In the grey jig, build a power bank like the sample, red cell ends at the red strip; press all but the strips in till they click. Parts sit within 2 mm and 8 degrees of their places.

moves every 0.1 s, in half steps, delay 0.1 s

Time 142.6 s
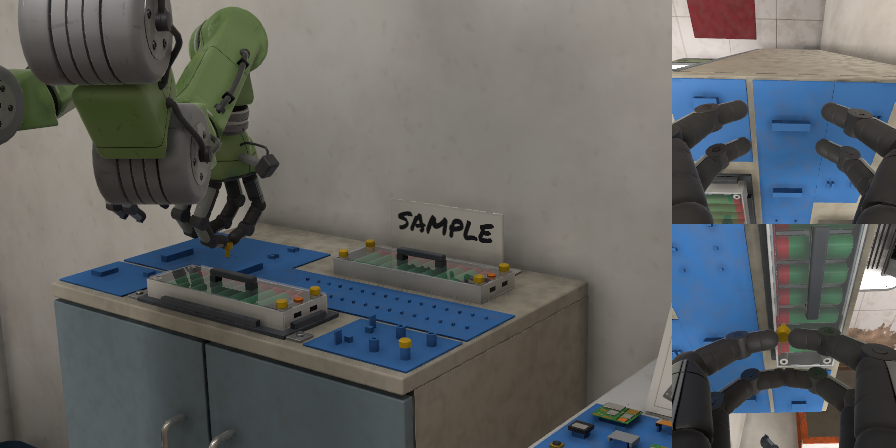C514 R457588585487599510436500423007t518489632i518511631m482506629r482494629e455544504 L430588630500600500564500577059t518538639i518462638m482462639r482537638e391539565

R454520536
R480522514t501511492i499484490
R495510503
hold
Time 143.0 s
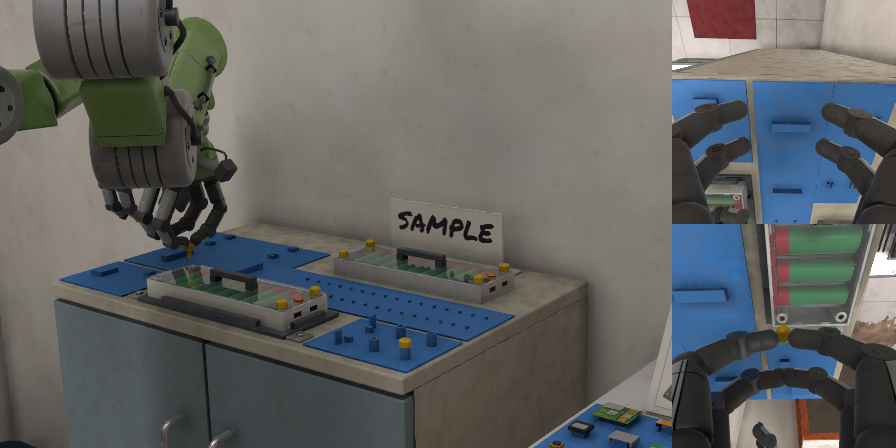C514 R445592594487599510436500423007t518489632i518511631m482506629r482494629e452543511 L430589631500600500564500577059t518538639i518462638m482462639r482537638e391539565

hold
hold
R500504498
R500506498
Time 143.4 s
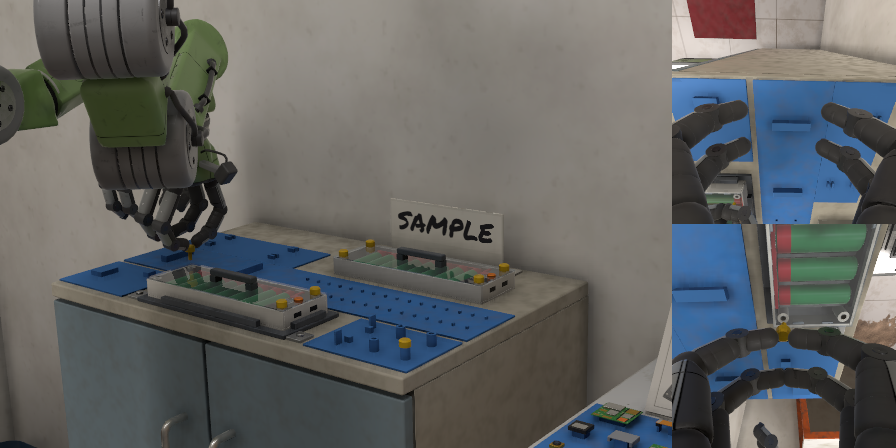C514 R445592595487598511436500423007t519489632i518511631m482506629r482494629e452543511 L430588630500600500564500577059t518538639i518462638m482462639r482537638e391539565

R500506498
R500506498
R501508496
R501506496
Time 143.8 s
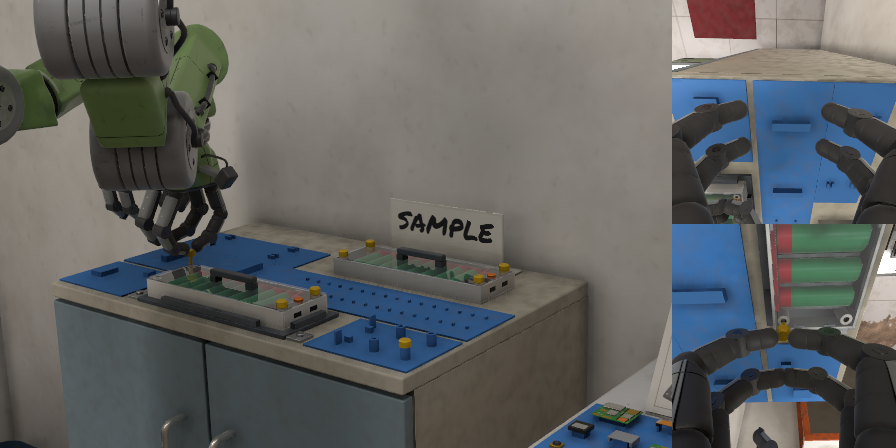C514 R445594595487598511436500423007t519489632i518511631m482506629r482494629e452543511 L430588630500600500564500577059t518538639i518462638m482462639r482537638e391539565

hold
R500500498
hold
hold
R499502498
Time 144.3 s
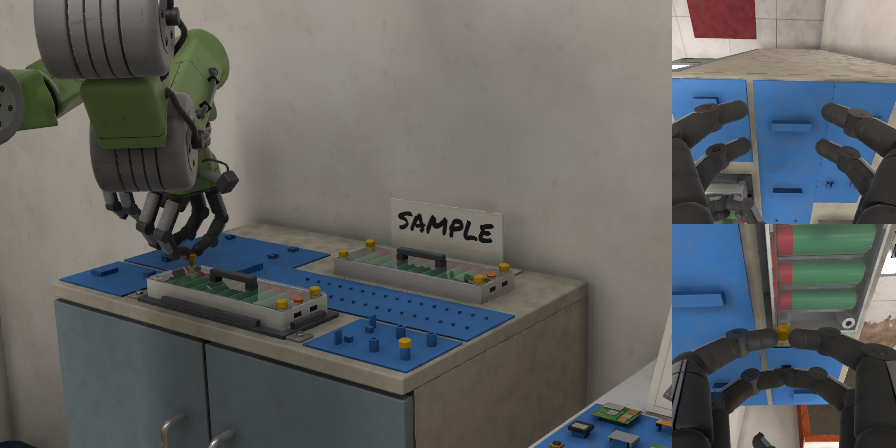C514 R445595595487598511436500423007t519489632i518511631m482506629r482494629e452543511 L430588630500600500564500577059t518538639i518462638m482462639r482537638e391539565

R499508496
R501510496
R501512496
R499512498
